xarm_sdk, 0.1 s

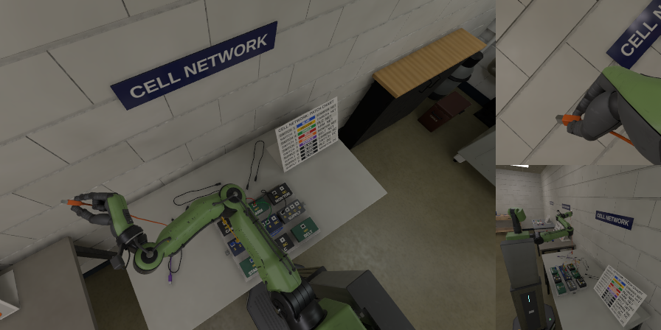R 422 -656 1534, 75 -66 6, -65 -72 25, 1, tips 16 35 125, 16 56 126, 7 45 63, -11 43 56. Base. Camera 161 -301 2116, -24 -35 -91, -84 53 2
arm.set_servo_cartesian([421.7, -656.5, 1534.4, 76.9, -75.1, 61.4])
arm.set_gripper_position(11)
arm.move_thumb(16.4, 34.8, 124.8)
arm.move_index(15.9, 56.5, 126.0)
arm.move_middle(6.5, 45.4, 62.5)
arm.move_ring(-10.5, 43.5, 55.7)
base.move(0.0, 0.0, 0.0)

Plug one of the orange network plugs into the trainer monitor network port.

arm.set_servo_cartesian([421.9, -656.2, 1534.3, 77.0, -75.2, 61.2])
arm.set_gripper_position(0)
arm.move_thumb(16.8, 47.7, 120.8)
arm.move_index(17.8, 42.8, 121.3)
arm.move_middle(6.5, 44.6, 62.6)
arm.move_ring(-10.7, 42.7, 55.6)
